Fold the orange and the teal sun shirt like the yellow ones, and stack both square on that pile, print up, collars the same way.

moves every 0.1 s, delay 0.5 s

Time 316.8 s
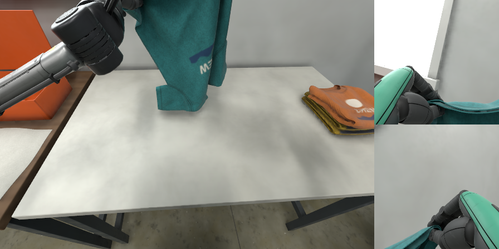C548 R521482363508545589505411545000t516539625i522553626m504549626r487547621l473549610e589527291 L470516361537534587561562450000t513460625i517448626m503451626r487453622l472451609e395547274 E496536

R509500497497495501500 L504484499499504509500e497484500
R509499498497495501500 L504484499500504509500
R510499498497495501500 L503483498500505510500
R509500497497495501500 L504483498499505510500
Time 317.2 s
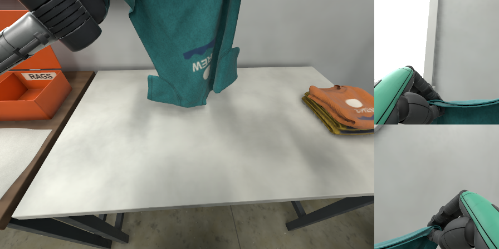C548 R526482362501550587502413550000t516539625i522553626m504549626r487547621l473549610e594528288 L470509360537541584548569445000t513460625i517448626m503451626r487453622l472451609e393542273 E496536

R509499497497495501500 L503483498499504509500
R510499497497495500500 L504484498499504509500
R510499497497495500500 L504484499499505509500
R509500497497495501500e511498490 L504483499499505510500
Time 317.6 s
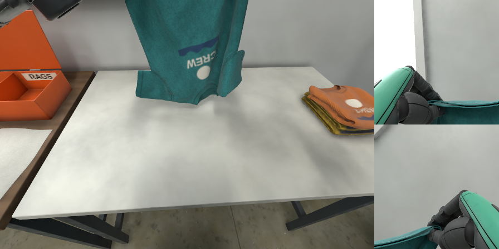C548 R529482361493554584500416554000t516539625i522553626m504549626r487547621l473549610e599529285 L472503360536546581534574442000t513460625i517448626m503451626r487453622l472451609e393536274 E496536

R509500498497495501500 L504483498499504510500
R510499498497496501500 L504483498499504509500e502483500
R510499498497495501500 L504483498500505509500
R509499497497495501500 L504484498500505510500
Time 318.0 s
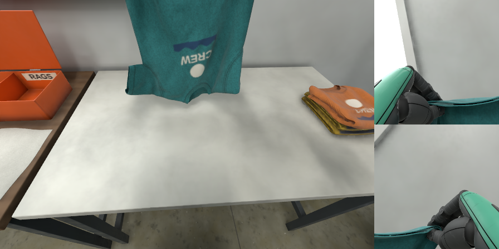C548 R533482360487558581496418558000t516539625i522553626m504549626r487547621l473549610e603529281 L473496359534553578519577439000t513460625i517448626m503451626r487453622l472451609e393530274 E496536

R509500497497495501500 L504485499499504510500
R509499498497496501500 L504485499499504508500
R506500499498497500500 L503490499500503505500
hold
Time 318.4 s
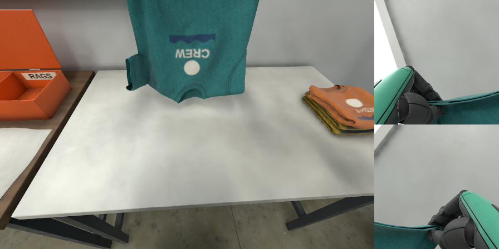C548 R537482359480561577493421561000t516539625i522553626m504549626r487547621l473549610e607529277 L475489359531559575504578437000t513460625i517447626m503451626r487453622l472451609e394523275 E496536

R500500499500500500500 L499499499500500500500
hold
hold
R500499500 L500499500
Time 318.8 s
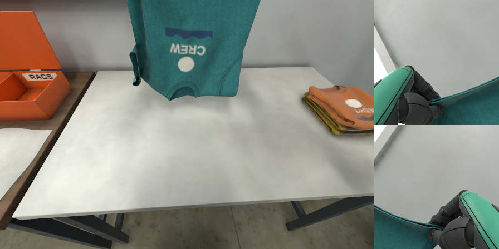C548 R541483358474564573490423564000t516539625i522553626m504548626r487547621l473549610e609529274 L477483358528563572489577437000t513460625i517447626m503451626r487453622l472451609e396518276 E496536

hold
hold
hold
hold
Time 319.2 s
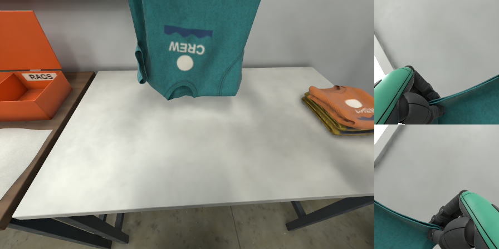C548 R541483357474564572490424564000t516539625i522553626m504548626r487547621l473549610e610529274 L477483358528563572488577437000t513460625i517447626m503451626r487453622l472451609e396518276 E496536

hold
hold
hold
hold
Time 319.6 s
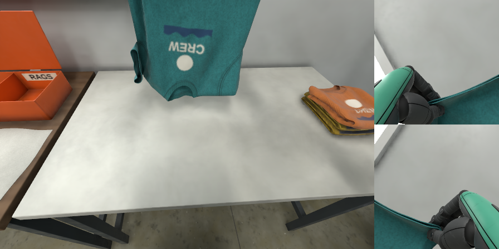C548 R541483358474564572490424564000t516539625i522553626m504548626r487547621l473549610e609529274 L476483358528563572489577437000t513460625i517447626m503451626r487453622l472451609e396518276 E496536

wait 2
B499496504
B497489511
B494480518
B493472525
B491465531
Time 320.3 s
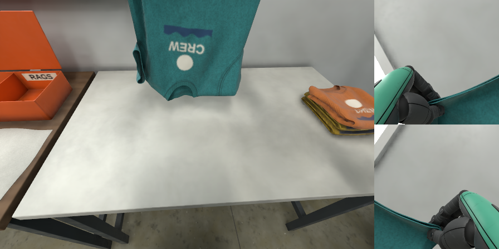C548 R541483358474564572490424564000t516539625i522553626m504548626r487547621l473549610e609529274 L477483358528563572489577437000t513460625i517447626m503451626r487453622l472451609e396518276 E496536

B490459537
B489454542
B488451545
B488449546
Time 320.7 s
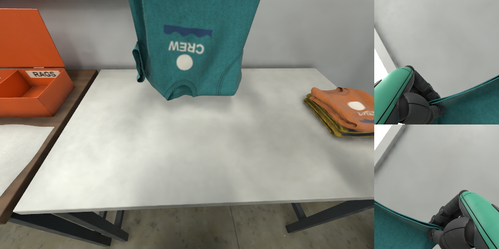C548 R541483358474564572490424564000t516539625i522553626m504548626r487547621l473549610e611529275 L476483358528563572489577437000t513460625i517447626m503451626r487453622l472451609e398518274 E496536

B488447547
B488448547
B488450545
B489454542
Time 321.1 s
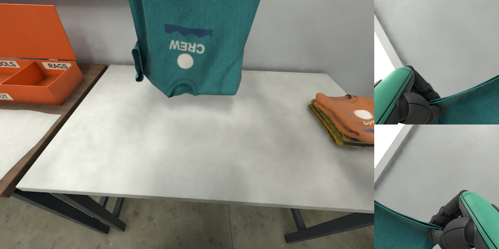C548 R541483358474564572490424564000t516539625i522553626m504548626r487547621l473549610e611529275 L476483358528563572489577437000t513460625i517447626m503451626r487453622l472451609e398518273 E496536

B490459538
B491465532
B492471525
B494479519
